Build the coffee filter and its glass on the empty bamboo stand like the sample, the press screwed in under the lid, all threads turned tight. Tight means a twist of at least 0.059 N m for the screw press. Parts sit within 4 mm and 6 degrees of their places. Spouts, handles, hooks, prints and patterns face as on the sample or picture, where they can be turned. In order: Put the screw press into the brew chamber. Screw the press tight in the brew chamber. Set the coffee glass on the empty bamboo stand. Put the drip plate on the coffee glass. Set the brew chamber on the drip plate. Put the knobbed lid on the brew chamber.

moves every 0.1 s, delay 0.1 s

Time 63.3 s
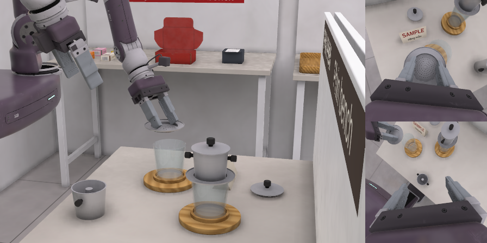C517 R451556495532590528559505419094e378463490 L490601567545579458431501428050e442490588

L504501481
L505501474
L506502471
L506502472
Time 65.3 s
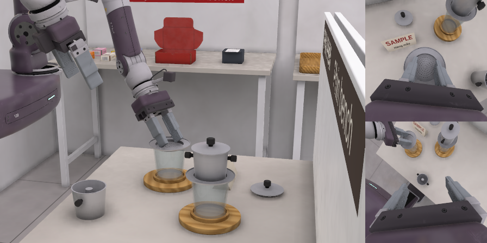C517 R451556495532590528559505419094e378463490 L494607550545579458431501428042e444496577

L487483494500505501500
L479480485501509501500
L471484476502512501500
Re500501500 L465491469502515501540e492486487
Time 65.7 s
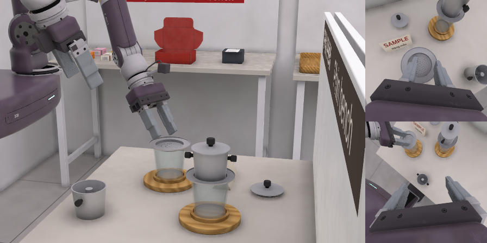C517 R451556495532590528559505419094e379463490 L487600546541580455425501434042e437488575

L463498466501517501540e496492484
L463504465501518502540e495499483
L462507466502518502540e495502482
L461508467502517502540
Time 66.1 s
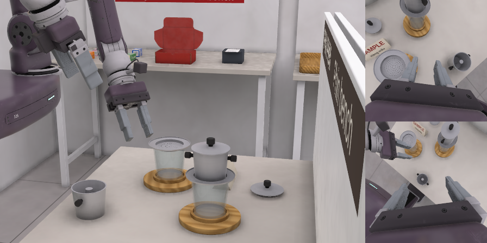C517 R451556495532590528559505419094e378463490 L471599531527582449411502455042e435487568

L462511467501517502540
L464514468501517502535
L467516472501516502500
L471516476501514501500
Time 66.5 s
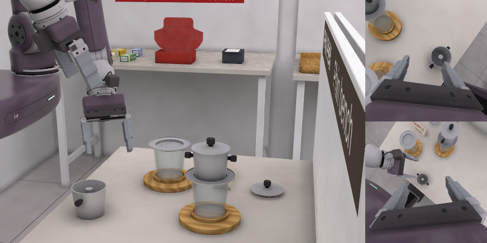C517 R451556495532590528559505419094e378463490 L455605518513584447402501478094e433491559

L479513484501510501500
L487508491500507501500
L494504496
hold
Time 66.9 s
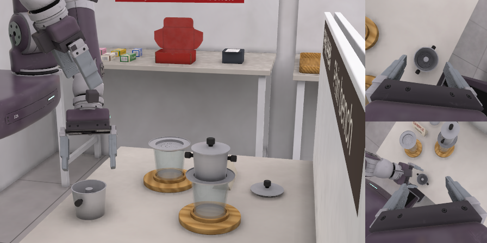C517 R451556494532590528559505419094e378463490 L447610511505585447400500491094e433494554

hold
hold
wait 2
L501500500
hold
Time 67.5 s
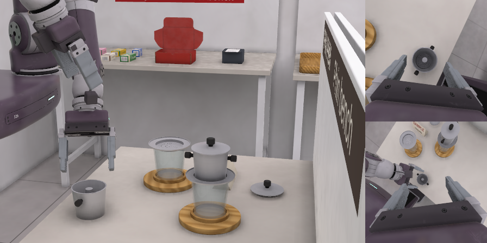C517 R451556494532590529559505419094e378463490 L448610511504584447400500492094e433494554

hold
hold
L500505498
L500511496
L501519494501500500500
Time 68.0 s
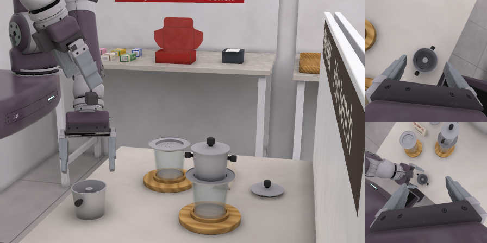C517 R451556495532590528559505419094e378463490 L448612510504584447400500492094e434496553

L501525492
L500526492
L500523493
L500518495
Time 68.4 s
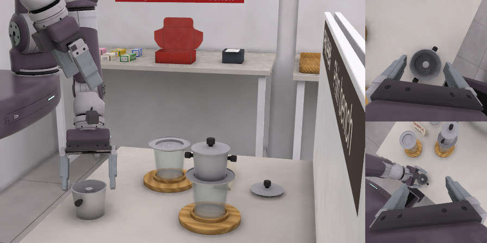C517 R451556494532590528559505419094e378463490 L448623507504585447400500492094e437507547

L500511497
L500505499
hold
hold
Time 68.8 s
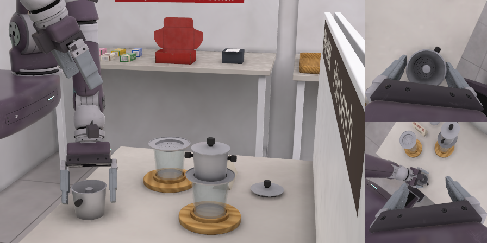C517 R451556494532590529559505419094e378463490 L448627505504585447400500492094e437510546

hold
L500499501500500500460
L500499501500500500460
L500499500500500500460
L499500500500500500490
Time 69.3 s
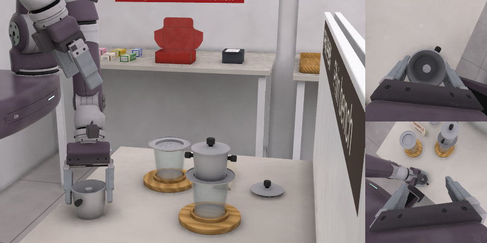C517 R451556494532590529559505419094e378463490 L448627506504585447400500492079e437510546

L500496500500500500490
L500490501500500500490
L503480506499499500500
L509470515499497500500
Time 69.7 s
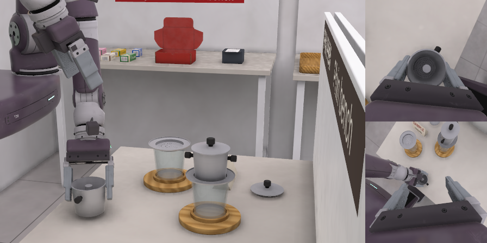C517 R451556494532590529559505419094e378463490 L449622506505585447400500491079e437506548

L514465525500495500500
L518465533501493500500
L521467538501493500500
L522469540500493500500
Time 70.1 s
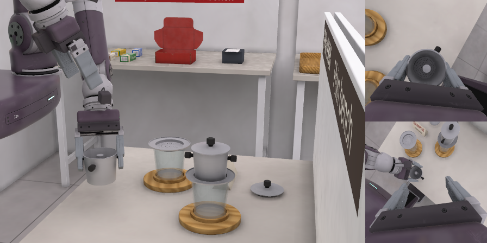C517 R451556495532590529559505419094e378463490 L457607520509585448402500482079e436492560

L524471540500492500500
L524472541501492500500
L524475542501492500500
L525480544501492500500
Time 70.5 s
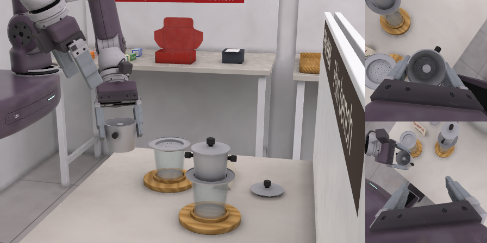C517 R451556495532590529559505419094e378463490 L467595537515584449404499471079e437481573

L525489544501492500500
L524500542501492500500
L520507535501494500500
L513508523501496499500
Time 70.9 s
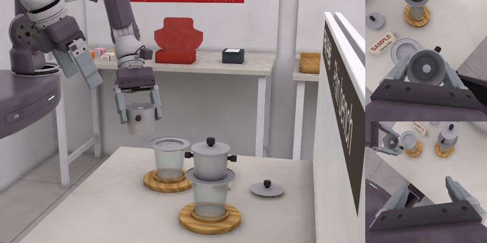C517 R451556495532590529559505419094e378463490 L477594555520585451408499461079e442480583

L507505513
L501502505500499500500
hold
hold
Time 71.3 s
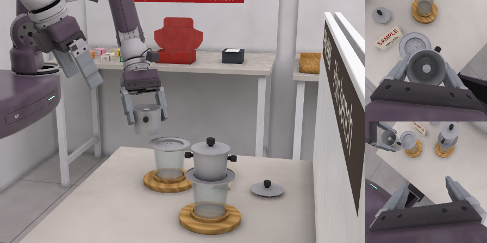C517 R451556495532590528559505419094e378463490 L479596558521585451409500459079e443481585

L500499500
L502499498
L505499496
L511500493
L519501488
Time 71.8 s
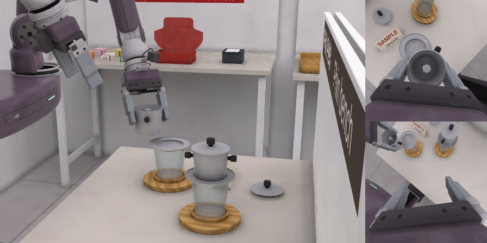C517 R451556495532590528559505419094e378463490 L481596557521585451409499459079e445482584

L524501485
L524501484
L521501487500499499500
L514500491
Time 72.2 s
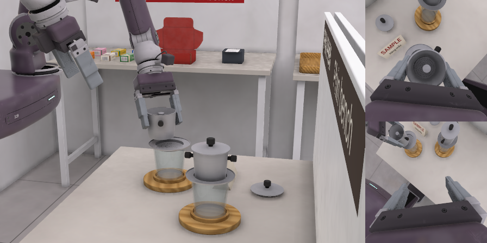C517 R451556495532590528559505419094e378463490 L491597551521585452409499459079e451485580

L507501495
L502505499
L499509500
L499510500
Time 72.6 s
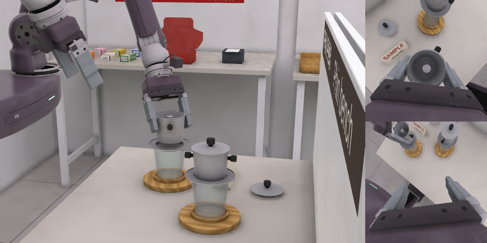C517 R451556495532590528559505419094e378463490 L494599549522585452409500459079e453487579

L499508501
L499506502
L499503501
hold
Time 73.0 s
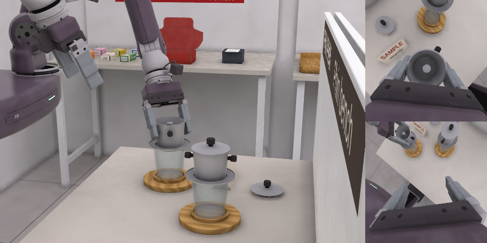C517 R451556495532590528559505419094e378463490 L494602549522585451409500459079e454489579

hold
hold
L499500501500500500510
L499499501500500500515
hold
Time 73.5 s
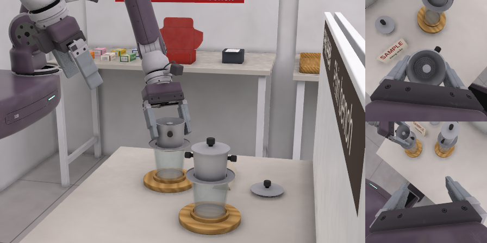C517 R451556495532590529559505419094e378463490 L494602549522585451409499459079e454489579

L499499500
hold
hold
L499499500
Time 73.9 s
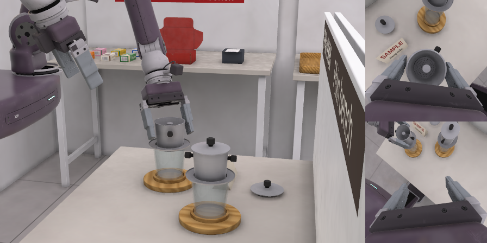C517 R451556495532590528559505419094e378463490 L494602549522585451409500459094e454489579

L499498500
L498494501
L498487503
L497476507
L498468508
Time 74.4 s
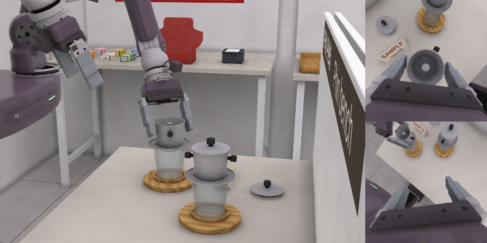C517 R451556495532590529559505419094e378463490 L493598550522585451409500458094e451485580

L511466503500499500500
L525469497499497499500
L538479491499495499500
L546490488499494499460
